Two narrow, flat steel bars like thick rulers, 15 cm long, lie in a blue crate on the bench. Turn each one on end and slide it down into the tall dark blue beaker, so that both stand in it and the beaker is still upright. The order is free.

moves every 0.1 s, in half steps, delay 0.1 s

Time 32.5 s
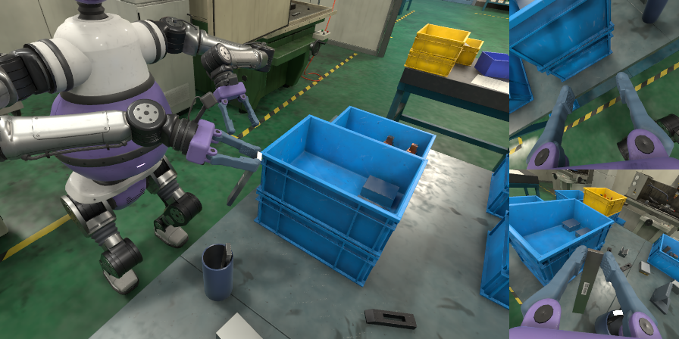C539 R504591364597525499499501400024e373572341 L499619439541571443419500442070e512600539

R447504415501482476500e418550483
R446508409501484476500
R453506420501488478500
R464502441500492483500
R479500464501494488500
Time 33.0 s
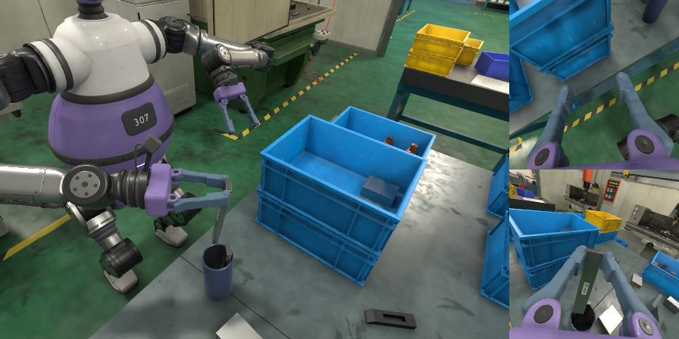C539 R491592342599505512512500401024e356579339 L499619439541571443419500442070e512600539

R491500486501498496500
hold
hold
hold
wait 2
R502498501
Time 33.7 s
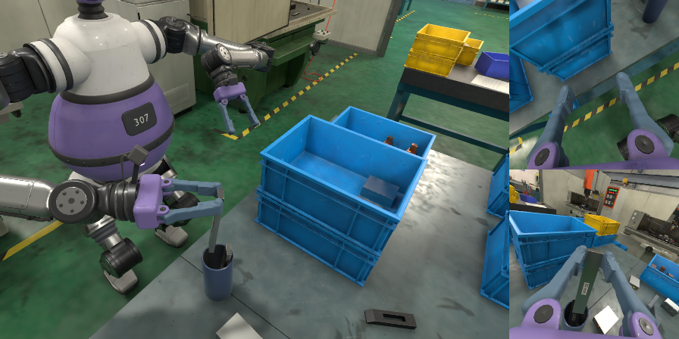C539 R489592340599503513513500401024e355580339 L499619439541571443419500442070e512600539

hold
R502498501
hold
hold
R499512502
R497528500
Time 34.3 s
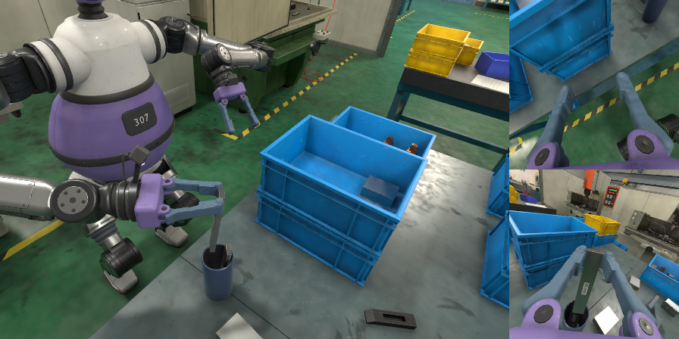C539 R490593341599503513513500401024e356580339 L499619439541571443419500442070e512600539

R498546499
R498560499500500503500
R499572502
R499578502
R500580500
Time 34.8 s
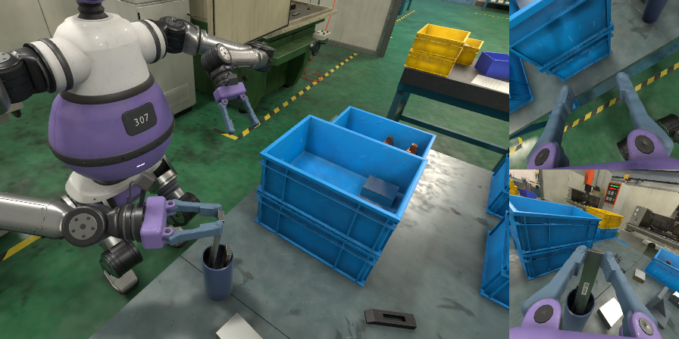C539 R489611341599504513513500401024e357591340 L499619439541571443419500442070e512600539

R500580500
R500578500
R499576502
R499552502
R500528500
